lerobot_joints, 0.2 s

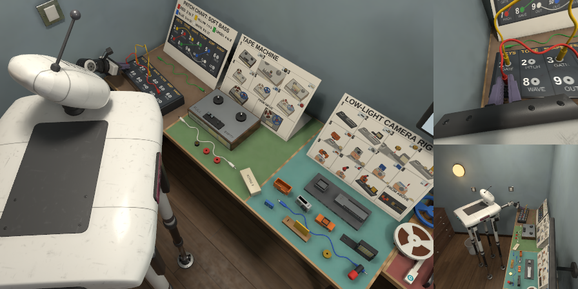R joints -70 72 78 101 87 50 23, 854 60 75, 61 -58 -54, -69 -72 -2, 11. Torso joints 514. Base. Camera -401 -349 1129, 58 -2 -82, -5 -100 -1
{"j1.pos": -70.3, "j2.pos": 72.3, "j3.pos": 77.7, "j4.pos": 100.5, "j5.pos": 87.0, "j6.pos": 50.1, "j7.pos": 22.7, "grip.pos": 10, "t1.pos": 514.0, "forward.pos": 0.0, "left.pos": 0.0, "turn_left.pos": 0.0}

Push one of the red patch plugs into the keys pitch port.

{"j1.pos": -70.8, "j2.pos": 69.6, "j3.pos": 77.8, "j4.pos": 99.8, "j5.pos": 85.8, "j6.pos": 49.3, "j7.pos": 25.8, "grip.pos": 0, "t1.pos": 513.3, "forward.pos": -0.1, "left.pos": -0.1, "turn_left.pos": 0.0}
